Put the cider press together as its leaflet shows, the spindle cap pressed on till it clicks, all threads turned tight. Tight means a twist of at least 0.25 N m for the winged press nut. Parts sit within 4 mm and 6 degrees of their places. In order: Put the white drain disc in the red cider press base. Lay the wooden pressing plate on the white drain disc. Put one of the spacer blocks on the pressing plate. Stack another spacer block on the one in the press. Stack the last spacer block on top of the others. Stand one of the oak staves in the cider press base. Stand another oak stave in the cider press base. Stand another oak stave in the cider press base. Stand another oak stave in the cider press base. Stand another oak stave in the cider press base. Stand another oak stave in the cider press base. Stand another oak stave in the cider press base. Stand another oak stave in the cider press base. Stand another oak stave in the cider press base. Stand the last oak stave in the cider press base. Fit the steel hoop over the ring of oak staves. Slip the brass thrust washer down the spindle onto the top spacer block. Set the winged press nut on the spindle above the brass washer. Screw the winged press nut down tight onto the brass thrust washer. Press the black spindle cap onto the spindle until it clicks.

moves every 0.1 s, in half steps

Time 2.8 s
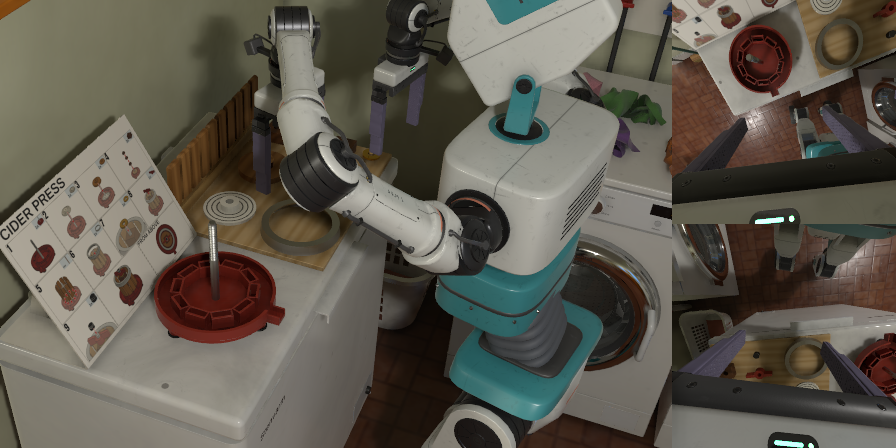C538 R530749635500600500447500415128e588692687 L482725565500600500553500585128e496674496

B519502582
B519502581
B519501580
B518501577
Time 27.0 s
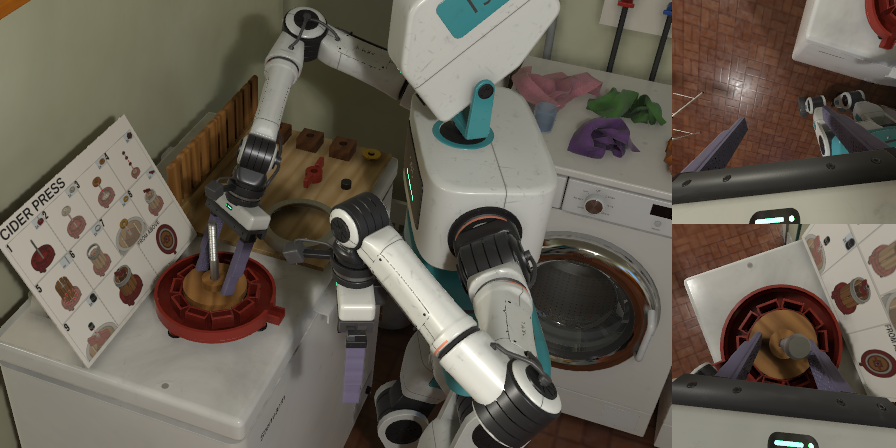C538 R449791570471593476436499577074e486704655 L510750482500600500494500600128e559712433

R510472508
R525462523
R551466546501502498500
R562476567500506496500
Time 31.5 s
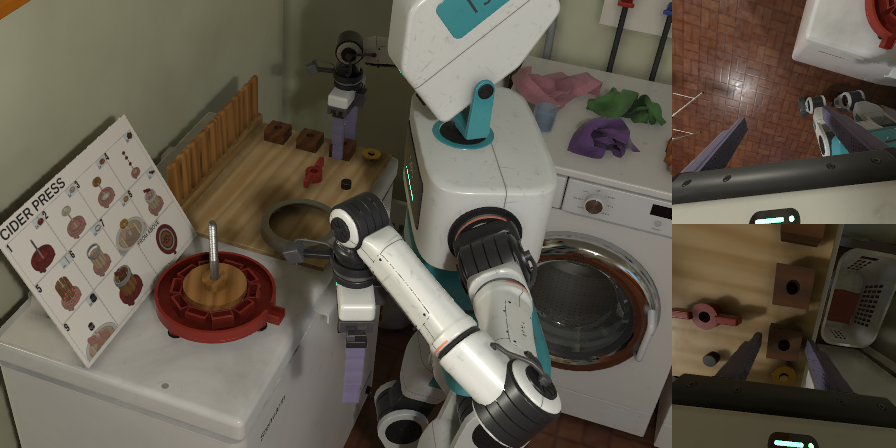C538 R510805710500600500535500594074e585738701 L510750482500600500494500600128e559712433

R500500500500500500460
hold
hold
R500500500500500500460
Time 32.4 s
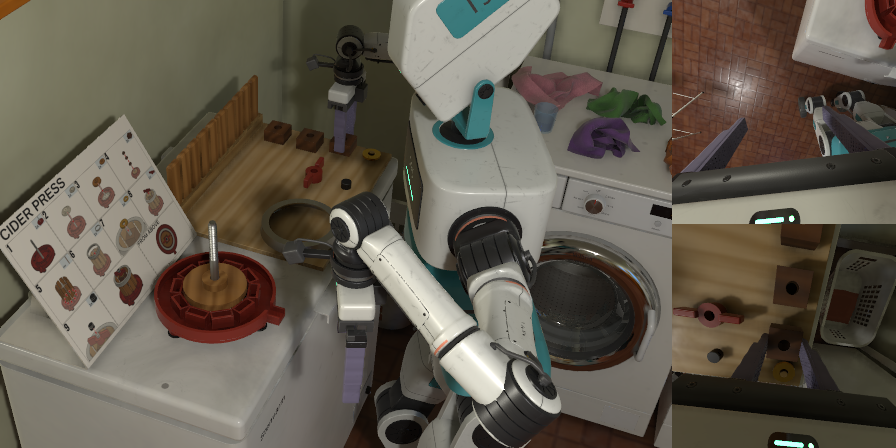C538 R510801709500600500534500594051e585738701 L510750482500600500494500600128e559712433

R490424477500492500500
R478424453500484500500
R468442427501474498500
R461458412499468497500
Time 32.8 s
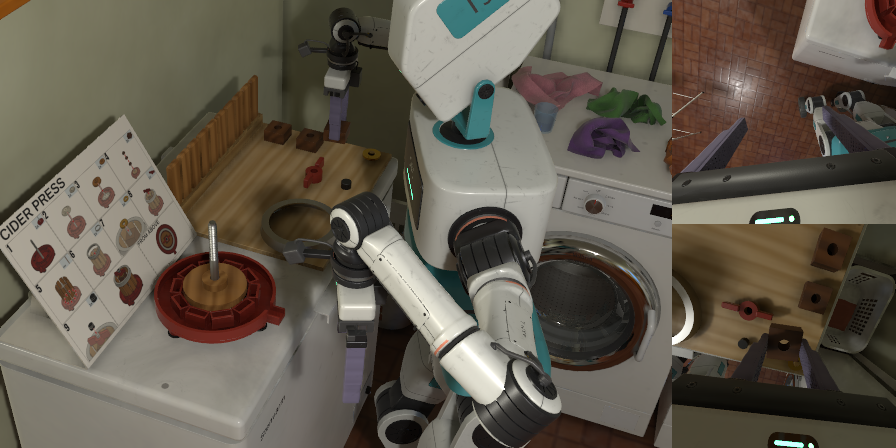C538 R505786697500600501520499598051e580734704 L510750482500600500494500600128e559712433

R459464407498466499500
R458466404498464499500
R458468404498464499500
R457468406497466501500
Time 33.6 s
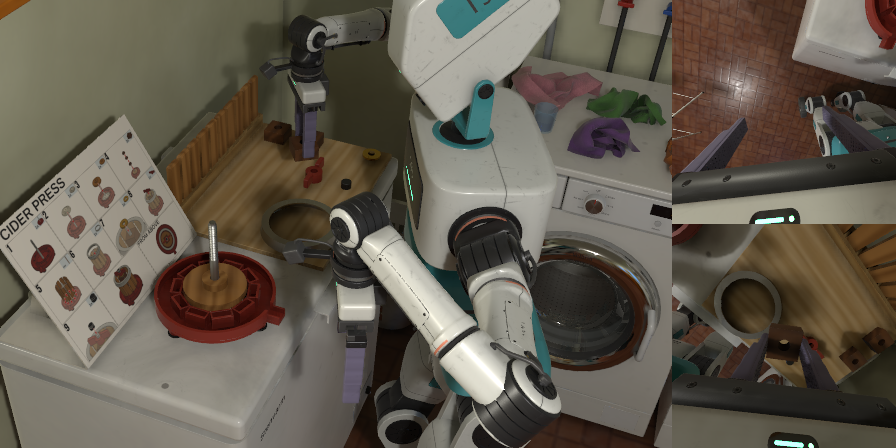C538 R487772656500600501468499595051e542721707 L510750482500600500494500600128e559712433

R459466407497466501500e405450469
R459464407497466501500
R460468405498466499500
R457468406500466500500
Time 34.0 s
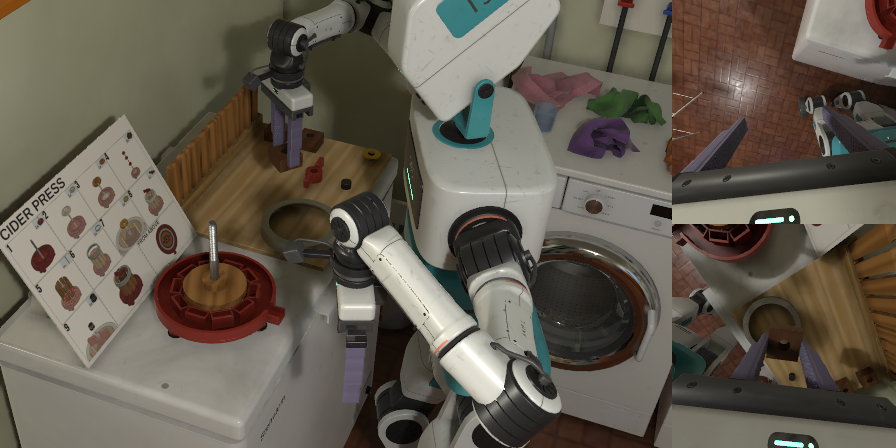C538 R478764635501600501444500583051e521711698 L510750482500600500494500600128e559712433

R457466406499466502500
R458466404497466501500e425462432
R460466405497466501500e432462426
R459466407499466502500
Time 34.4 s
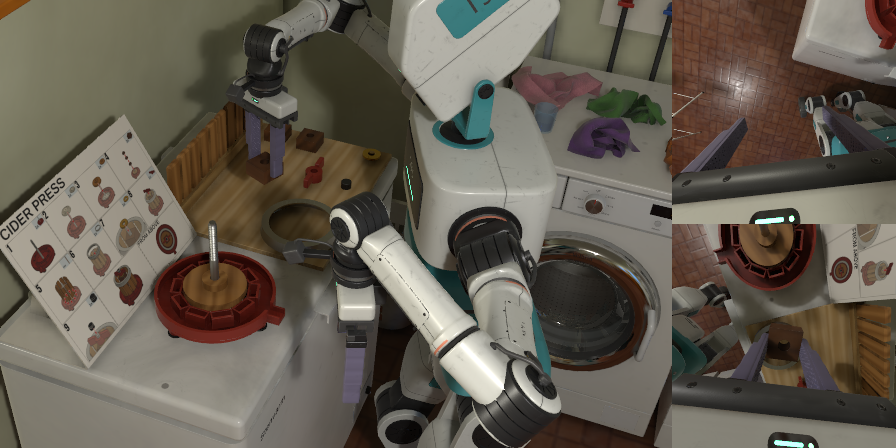C538 R469757615500600501425500566051e504702683 L510750482500600500494500600128e559712433

R459468407499466502500
R457468406499466502500
R457468406499466502500
R458474409499470502500
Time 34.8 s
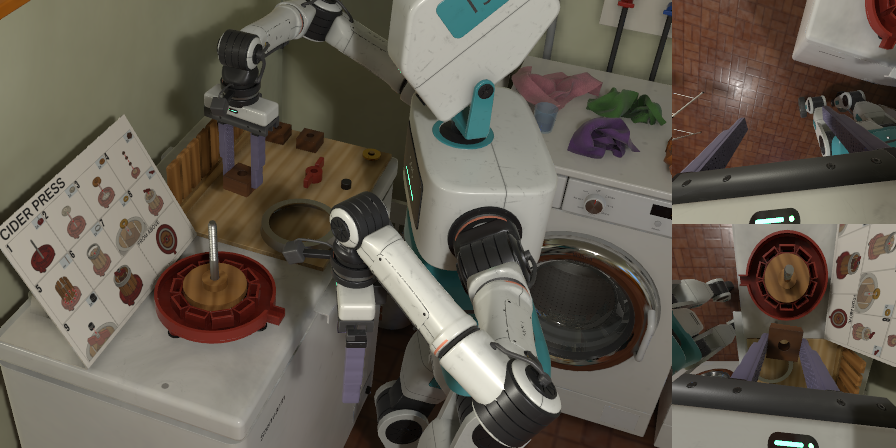C538 R460750594500600501411500545051e491697663 L510750482500600500494500600128e559712433

R459482411499476502500
R462492416499484502500
R464502422497490501500
R470510435
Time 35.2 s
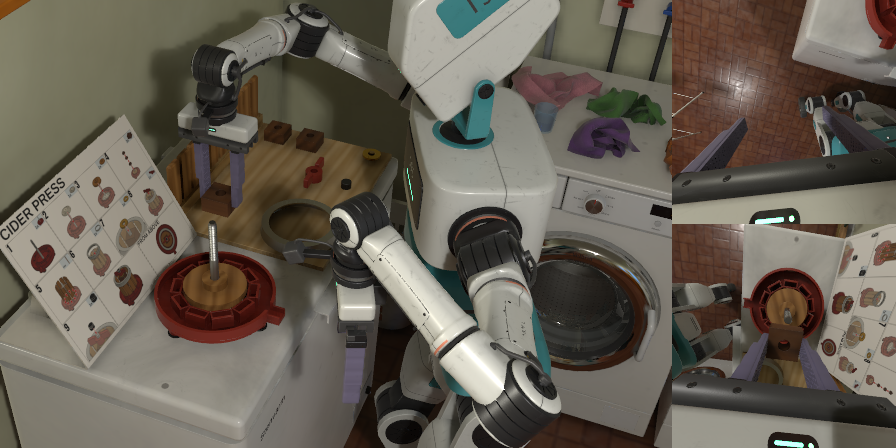C538 R452749576501600500406501534051e485696644 L510750482500600500494500600128e559712433

R476510452499500502500
R485506473
R494502489
hold
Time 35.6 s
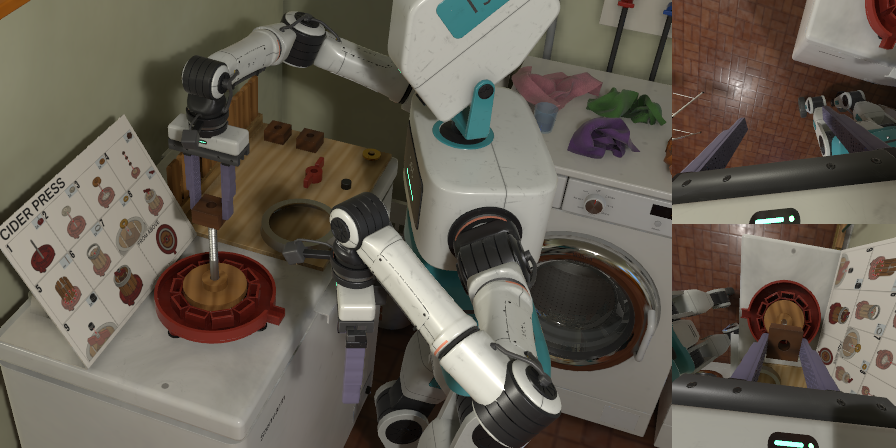C538 R449750571500600500406500535051e484697636 L510750482500600500494500600128e559712433

hold
R500500500
R500506500
R502518501e500502506
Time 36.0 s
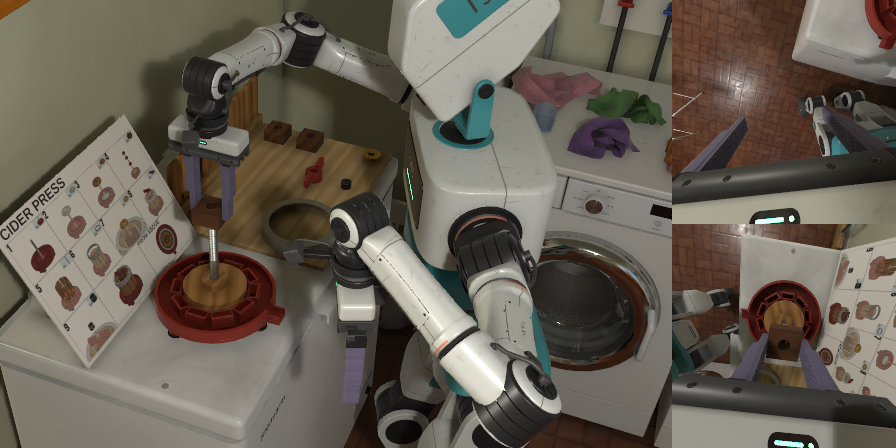C538 R449751571500600500406500535051e484697636 L510750482500600500494500600128e559712433

R501526503e500504511
R499526502
R500532500
R500546500
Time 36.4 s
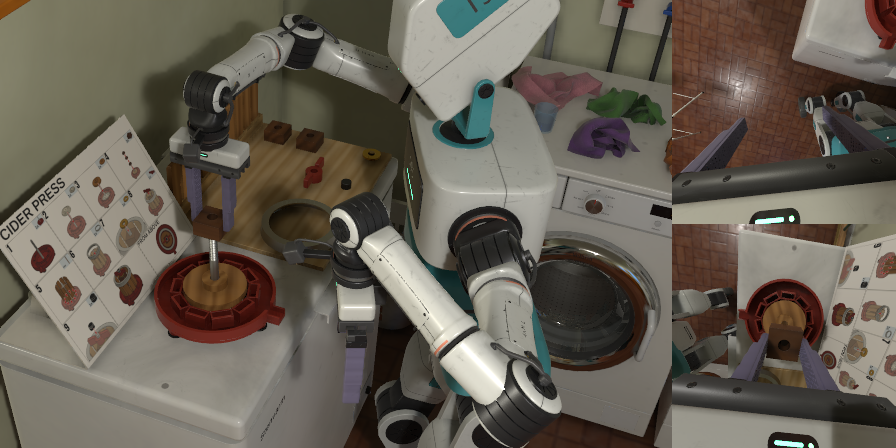C538 R450758571500600500406500535051e483699637 L510750482500600500494500600128e559712433

R499558502
R500564500
R500566500
R500566500
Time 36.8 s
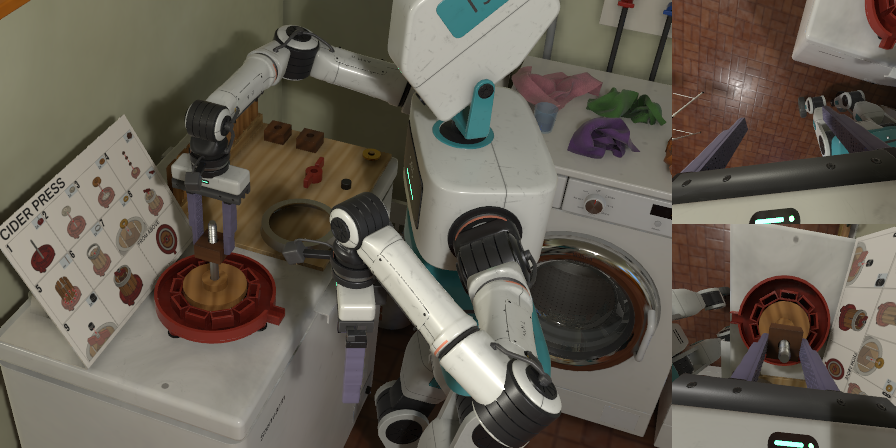C538 R450772571500600501406500535051e482705639 L510750482500600500494500600128e559712433

R500564500
R500560500
R500550500
R500534500
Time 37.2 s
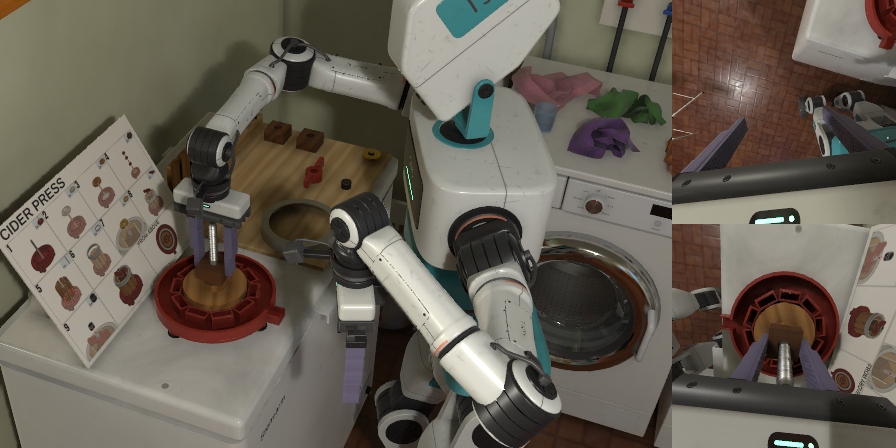C538 R450784571500600500406500535051e480712639 L510750482500600500494500600128e559712433

R500518500
hold
hold
R500500500500498500523
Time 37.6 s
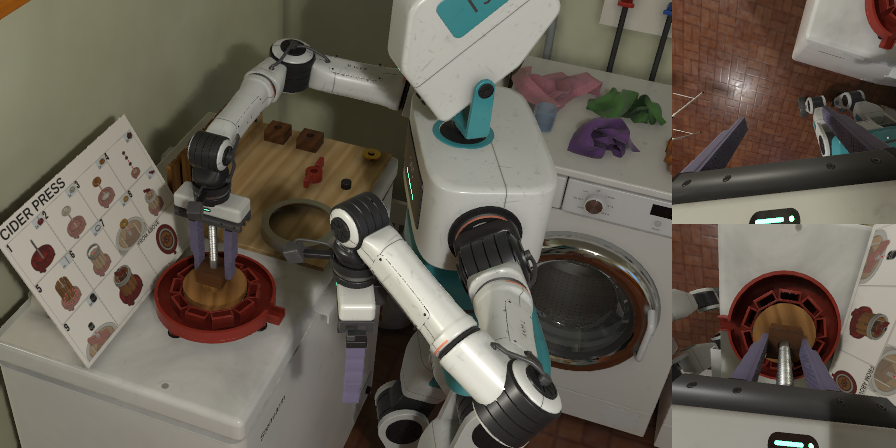C538 R450785571500600500406500535051e480713639 L510750482500600500494500600128e559712433

hold
hold
hold
hold
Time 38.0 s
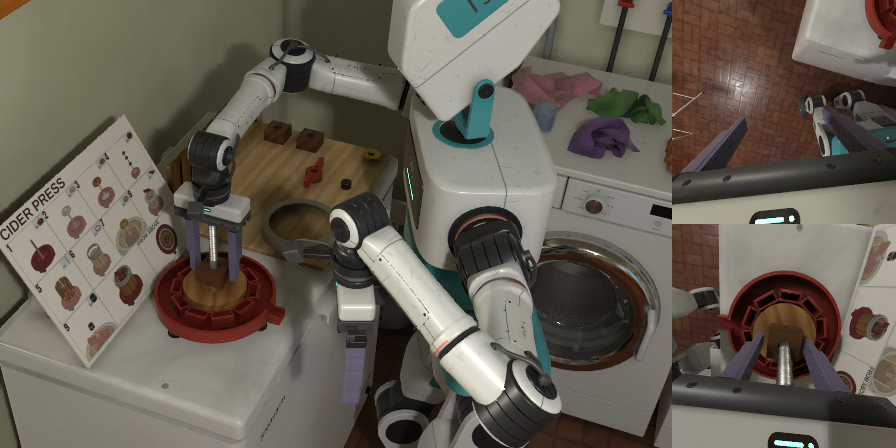C538 R450786571500600500406500534074e480713639 L510750482500600500494500600128e559712433

hold
R499498502
R503480508
R509464521
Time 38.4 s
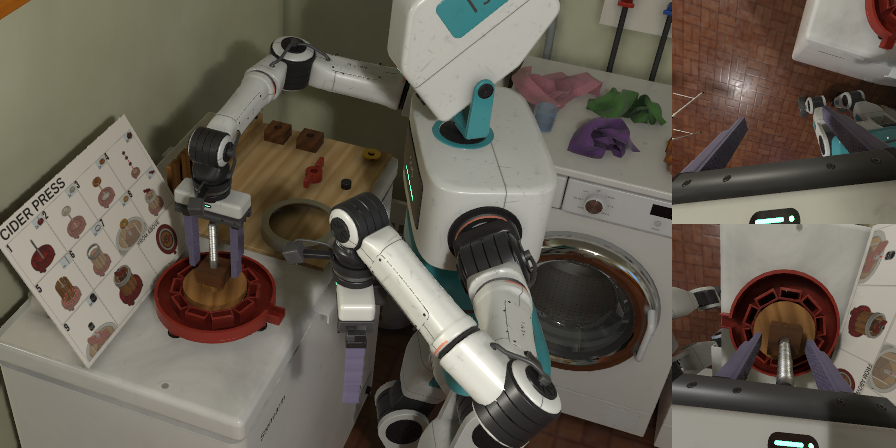C538 R450783572500600500406500534074e480712640 L510750482500600500494500600128e559712433

R518462552500502500500
R526472581500506500500
R531484598500516500500
R533496603500526500500
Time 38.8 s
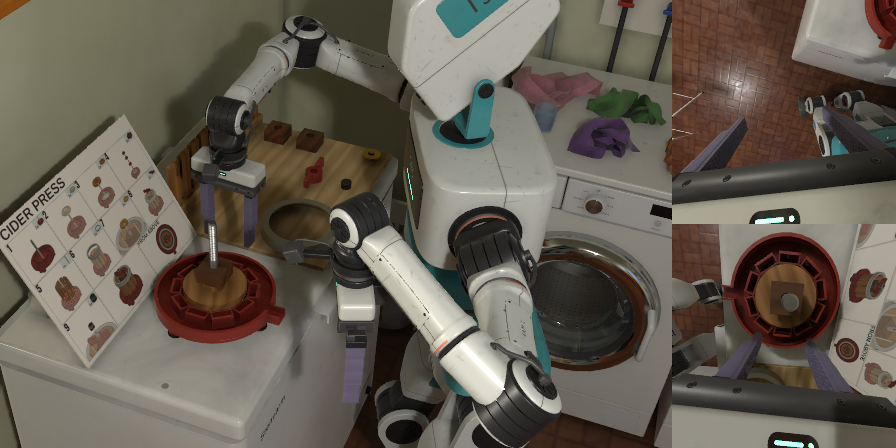C538 R456778590499600500409499542074e485709656 L510750482500600500494500600128e559712433

R530504604501532498500e545498595
R528508603501536498500e549500588
R527510603501538498500e553508583
R527512601501540498500e561512582
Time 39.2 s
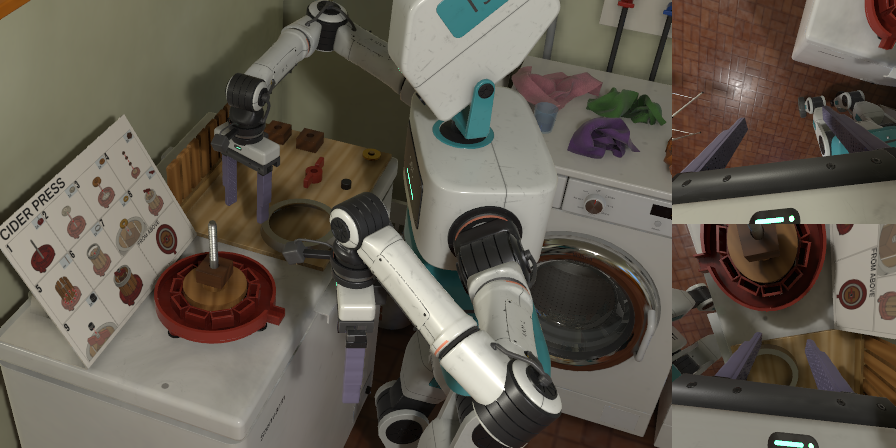C538 R462779612499600500424499565074e496709677 L510750482500600500494500600128e559712433

R529512602501538498500e565512575
R529510602501538498500
R527508601501538498500
R527508601501538498500
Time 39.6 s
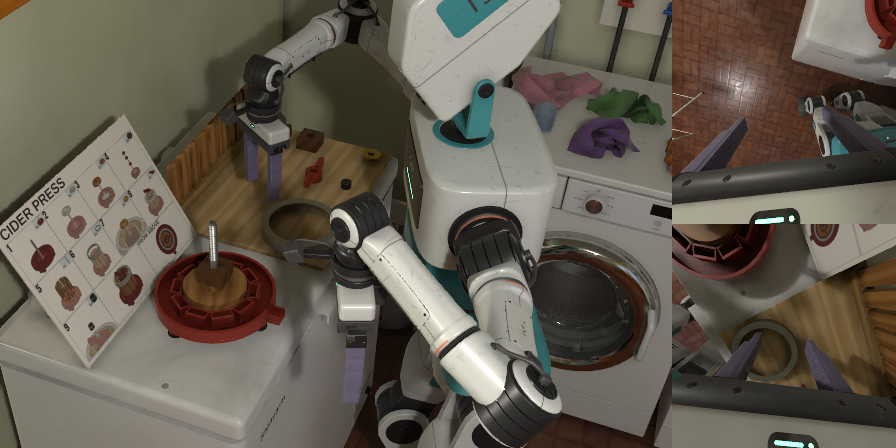C538 R468781634499600499446500584074e512713693 L510750482500600500494500600128e559712433

R527510601501538498500
R527510601503538499500
R527510601503538499500
R527508601500538500500
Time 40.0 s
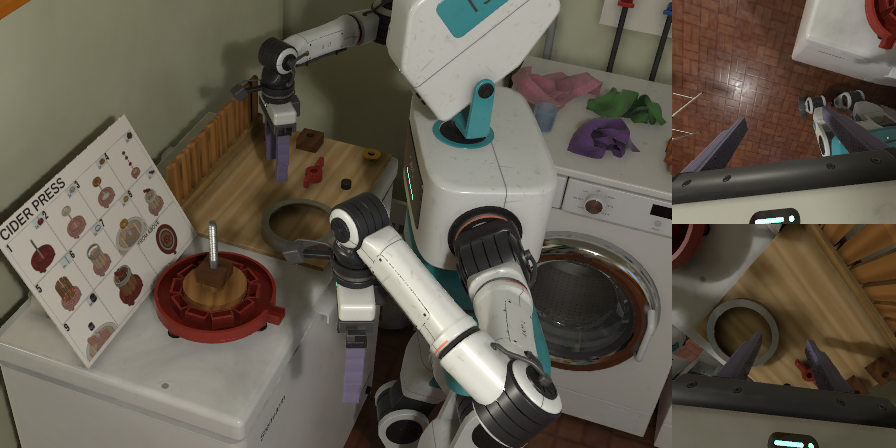C538 R474783656500600499472500596074e530718703 L510750482500600500494500600128e559712433

R527510601501538498500
R527510601503538499500
R525510600503536499500
R527508601500536500500
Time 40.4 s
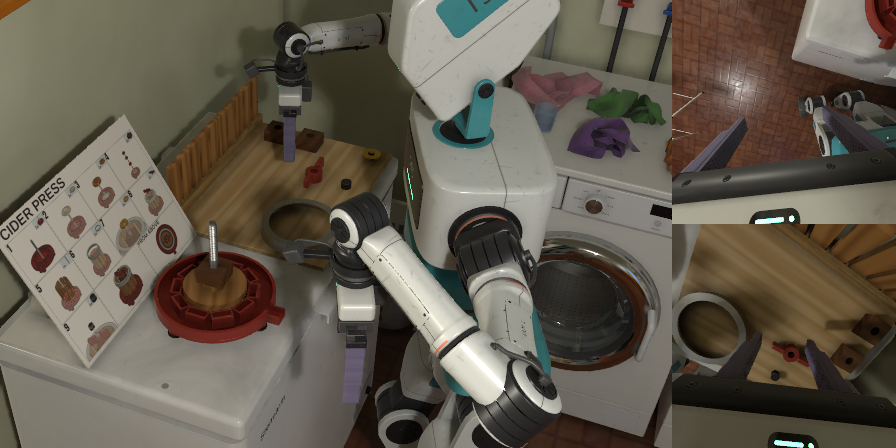C538 R480786678500600500500500600074e547723707 L510750482500600500494500600128e559712433

R527510601500538500500
R527512601503538499500e552520499
R525516600503532499500e544522498
R525524596502526501500
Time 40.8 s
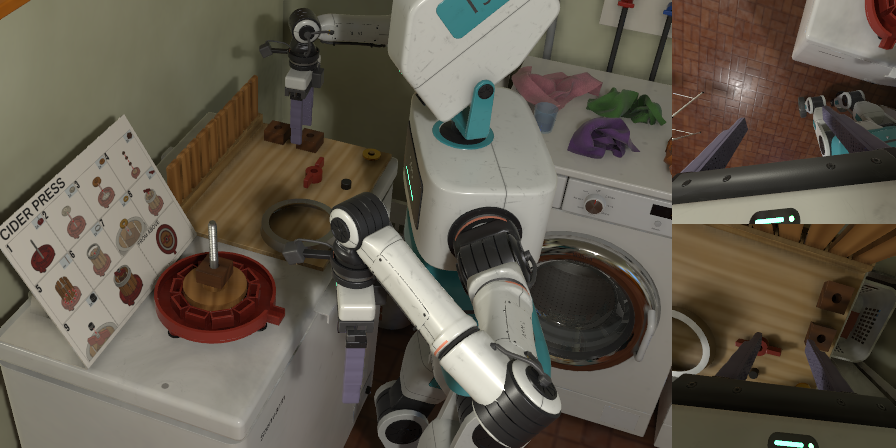C538 R486789700500600499526501597074e559728708 L510750482500600500494500600128e559712433

R523532589502520501500
R523536580501514498500
R517532560
R510524540502502501500
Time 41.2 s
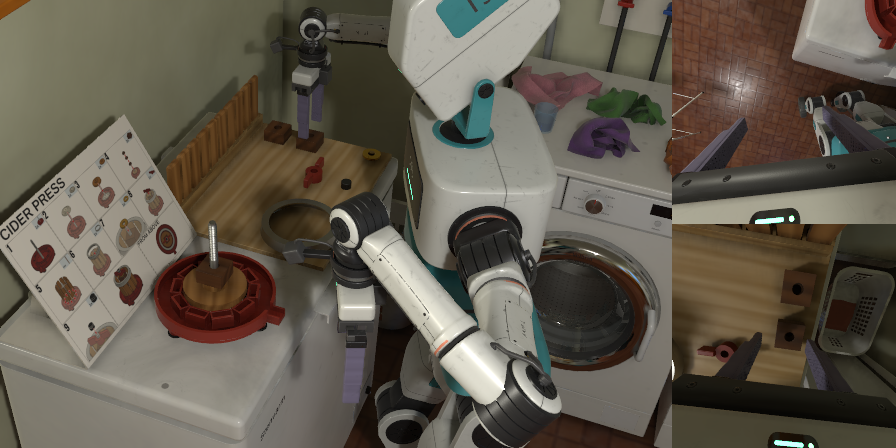C538 R490796715501600499534501594074e564729708 L510750482500600500494500600128e559712433

R505512519
hold
hold
R498500499
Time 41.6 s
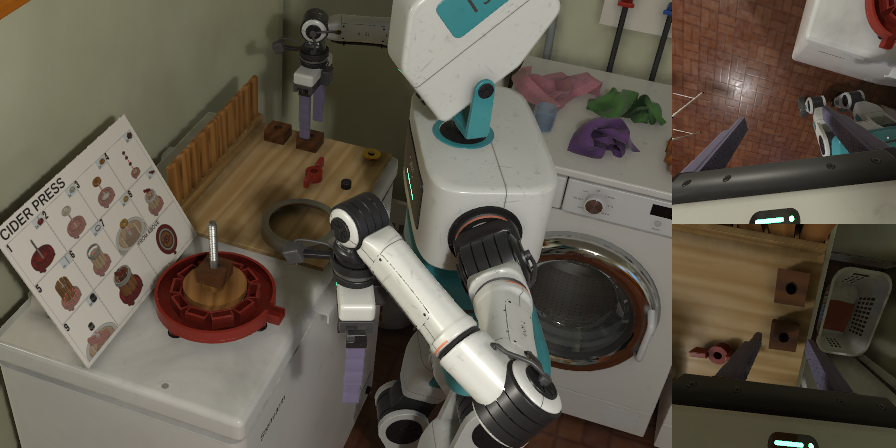C538 R490797717500600500534500594074e565729707 L510750482500600500494500600128e559712433

hold
R500510500
R500528500
R500540500
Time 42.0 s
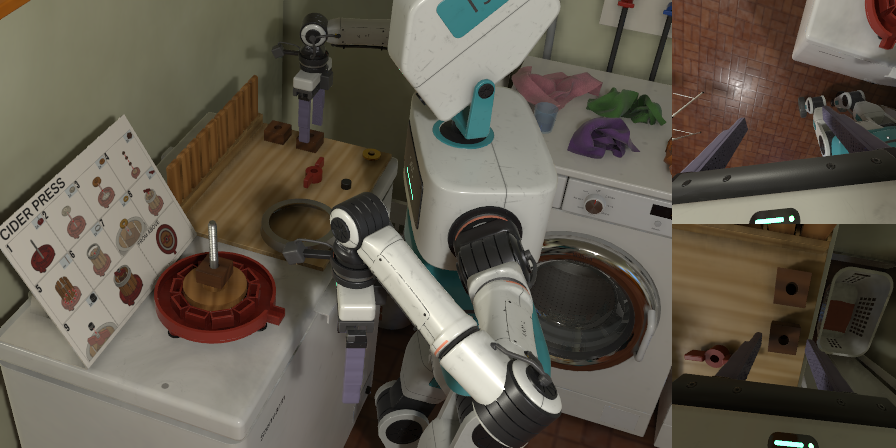C538 R490801717500600500534500594074e565729708 L510750482500600500494500600128e559712433

R500540500
R500528500
hold
hold
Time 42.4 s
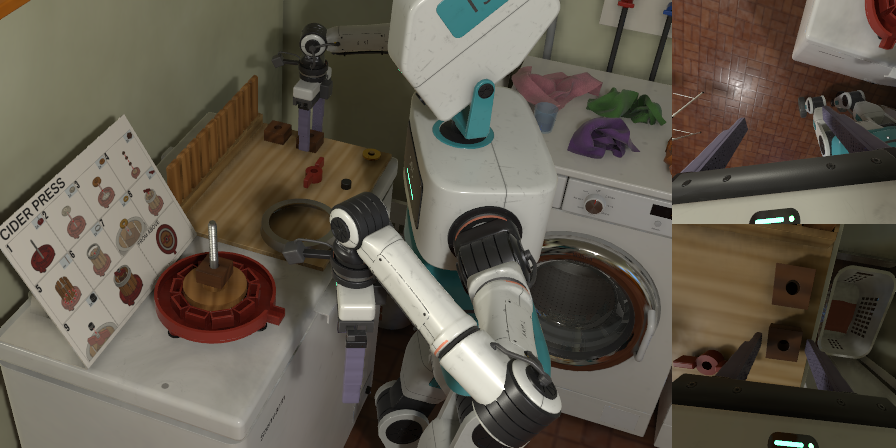C538 R490805717500600500534500594074e564728708 L510750482500600500494500600128e559712433

hold
R498500499500500500460
R498500499500500500460
R500500500500500500460
hold
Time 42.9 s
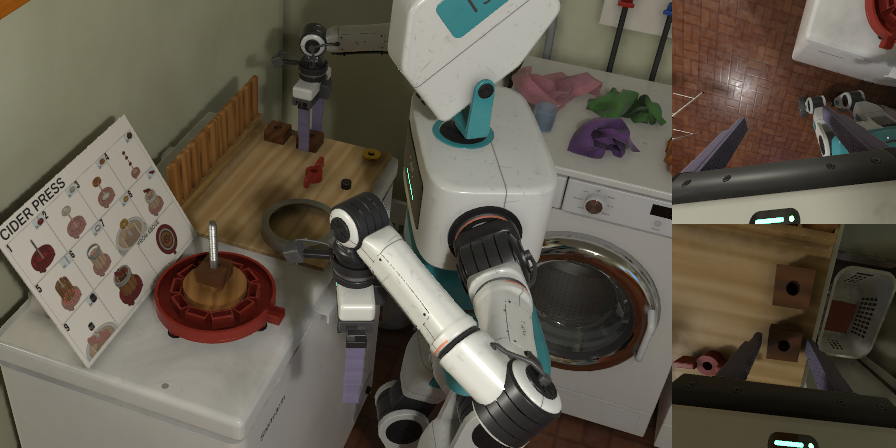C538 R490805717500600500534500594067e564728708 L510750482500600500494500600128e559712433

R500500500500500500460
R500500500500500500460
R500500500500500500490
R500500500500500500490
R500488500500500500490
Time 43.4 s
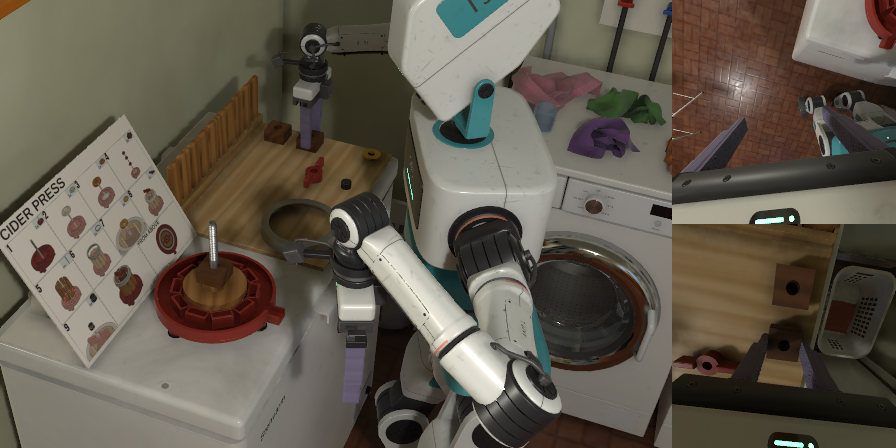C538 R490805717500600500534500594051e564728708 L510750482500600500494500600128e559712433

R500468500e507508498
R497444490500496500500
R493424474500492500500
R487424450501484498500
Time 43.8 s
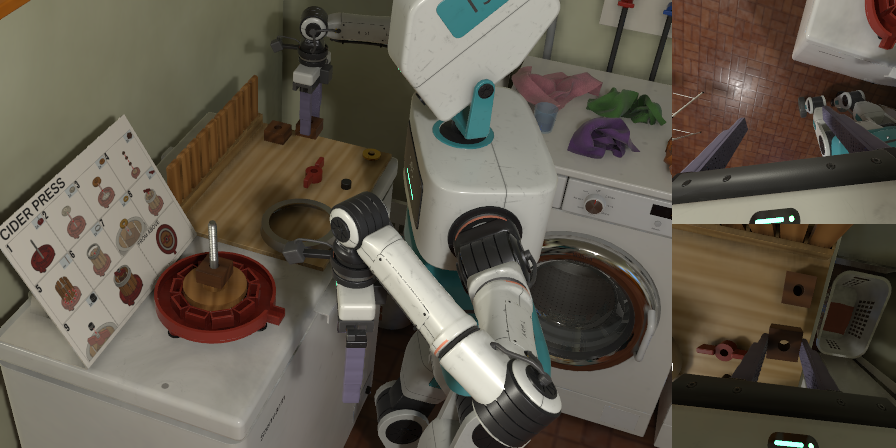C538 R489792713499600500530500595051e565729707 L510750482500600500494500600128e559712433

R479440423501474498500
R474456408500468500500
R472464401498466499500
R473468399498466499500
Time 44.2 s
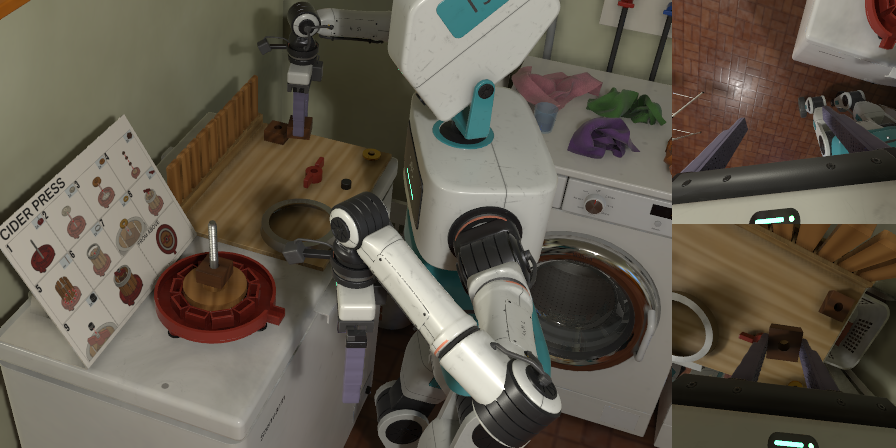C538 R483782693500600501507499600051e558726708 L510750482500600500494500600128e559712433

R472468401498466499500
R472468401498466499500
R472466401498466499500
R473466399498466499500
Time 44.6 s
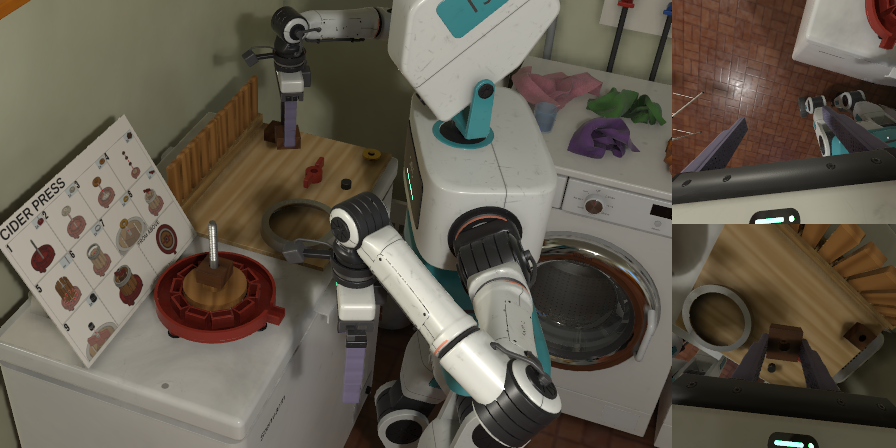C538 R477775671500600501481499598051e544722707 L510750482500600500494500600128e559712433

R472466401500466500500e427468482
R472468401500466500500e422458474
R472466401498466499500
R472466401498466499500
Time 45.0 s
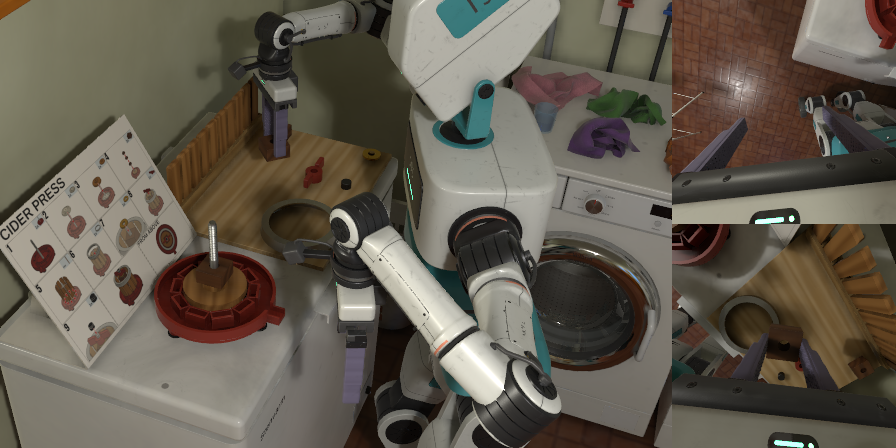C538 R471768650501600501456500590051e527714701 L510750482500600500494500600128e559712433

R472468401497464501500
R472468401497466501500
R472466401499466502500
R472466401500466500500
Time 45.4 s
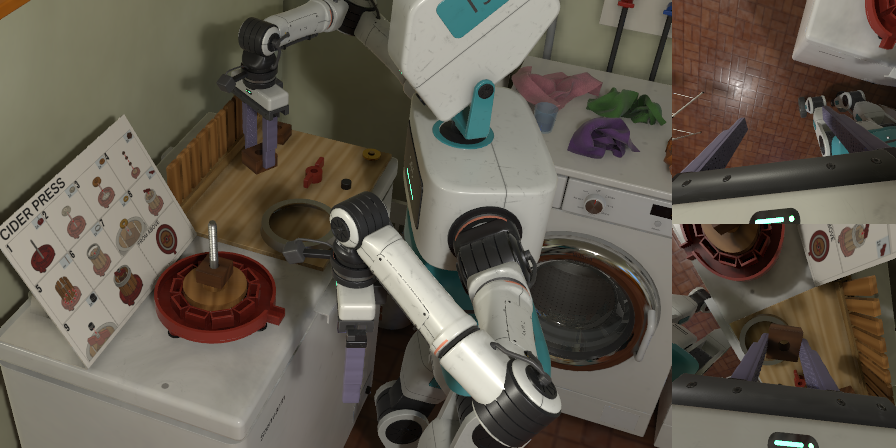C538 R465761628500600501434499575051e510707690 L510750482500600500494500600128e559712433

R473466399498466499500e435466430
R472468401497466501500e442466424
R472468401499466502500
R472466401499466502500
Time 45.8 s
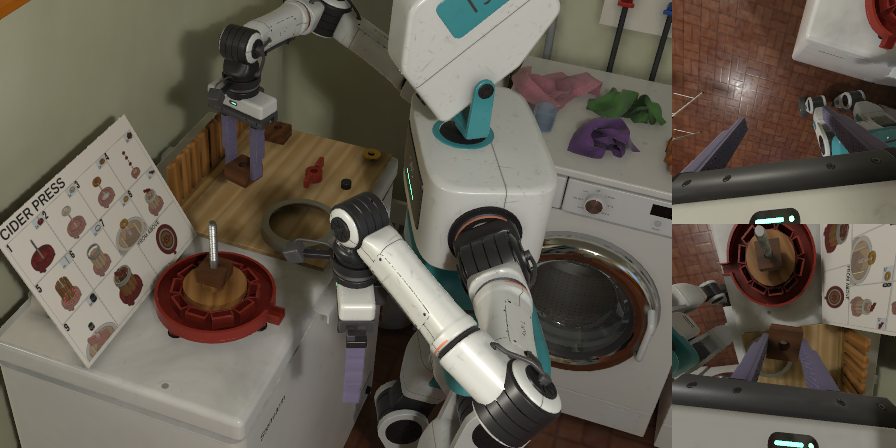C538 R459753606500600501417500556051e496700673 L510750482500600500494500600128e559712433

R472468401499466502500
R473474404497470501500
R474482406497476501500
R475494411499484502500
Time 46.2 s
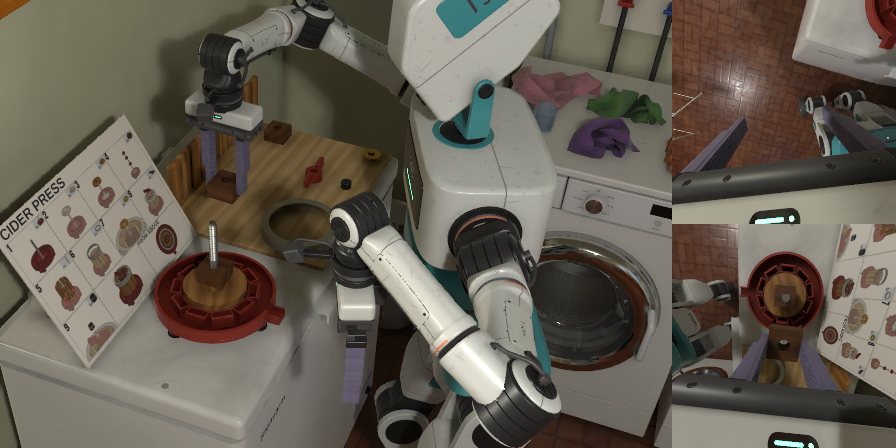C538 R454748585500600500407500537051e488697653 L510750482500600500494500600128e559712433

R475504415499490502500
R478508429
R484508449
R490506470
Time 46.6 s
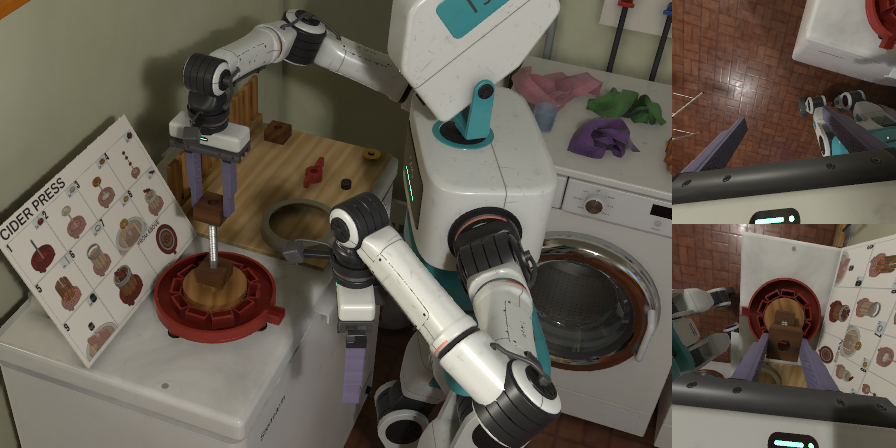C538 R450750571500600500406500535051e484697638 L510750482500600500494500600128e559712433

R496504488500500500500
hold
hold
hold
R502510501
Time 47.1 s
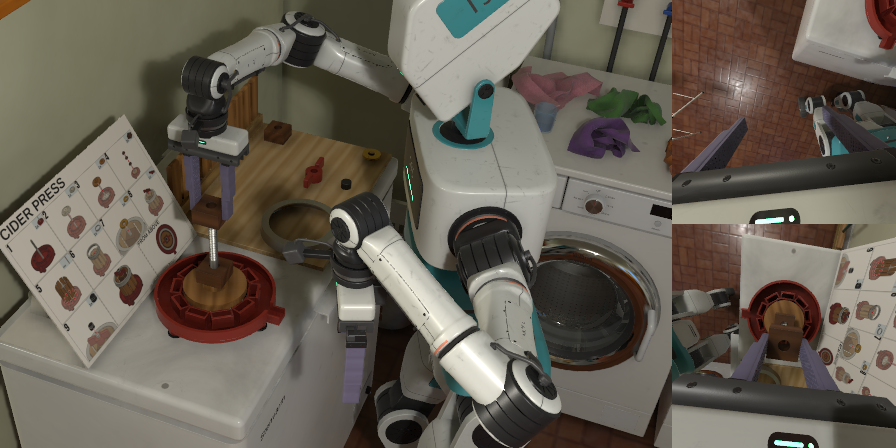C538 R449750571500600500406500535051e484697636 L510750482500600500494500600128e559712433

R502522501499500502500
R500526500
R499528502
R500540500
